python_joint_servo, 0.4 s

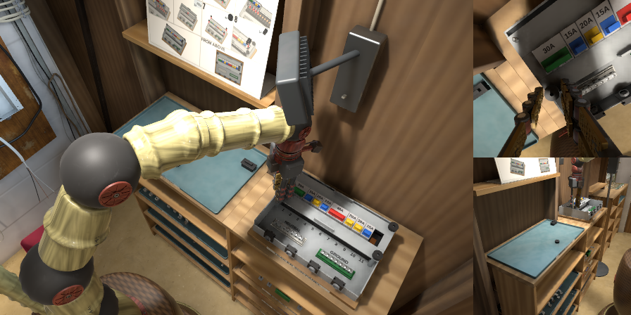R joints 21 7 20 88 0 65 -165, 554 -200 107, -1 1 -100, -58 -81 0, 29. Torso joints 14. Base. Camera 65 -386 919, 51 35 -79, 55 -84 -1
arm.servo_j([0.368, 0.126, 0.355, 1.533, 0.004, 1.136, -2.888])
arm.gripper.move(0.029)
torso.move(0.014)
base.move(0.000, 0.000, 0.000)

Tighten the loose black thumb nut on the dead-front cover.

arm.servo_j([0.368, 0.127, 0.354, 1.531, 0.005, 1.137, -2.854])
arm.gripper.move(0.018)
